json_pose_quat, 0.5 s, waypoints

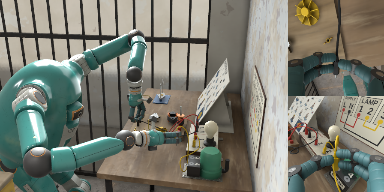R 639 -143 151, 70 68 -21, 71 -63 31, 4, tips 0 -12 130, 12 8 130, -12 11 131. L 416 107 77, 3 3 -100, -26 -96 -4, 4, tips 0 12 130, 12 -8 131, -12 -10 131. Base. Camera 777 -1304 778, -21 91 -37, 98 22 -1
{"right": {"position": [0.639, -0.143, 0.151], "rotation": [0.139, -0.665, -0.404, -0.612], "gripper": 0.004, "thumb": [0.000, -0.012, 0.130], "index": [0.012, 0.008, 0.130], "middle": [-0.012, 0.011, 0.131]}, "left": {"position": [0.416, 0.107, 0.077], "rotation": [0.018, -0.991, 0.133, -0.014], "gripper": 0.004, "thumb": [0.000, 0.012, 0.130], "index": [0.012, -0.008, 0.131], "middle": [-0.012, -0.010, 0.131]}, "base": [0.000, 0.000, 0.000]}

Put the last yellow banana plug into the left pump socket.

{"right": {"position": [0.688, -0.132, 0.126], "rotation": [0.105, -0.713, -0.201, -0.664], "gripper": 0.000, "thumb": [0.000, 0.002, 0.120], "index": [0.012, -0.002, 0.124], "middle": [-0.012, -0.003, 0.123]}, "left": {"position": [0.416, 0.108, 0.077], "rotation": [0.016, -0.992, 0.127, -0.019], "gripper": 0.000, "thumb": [0.000, -0.003, 0.119], "index": [0.012, 0.004, 0.124], "middle": [-0.012, 0.004, 0.123]}}
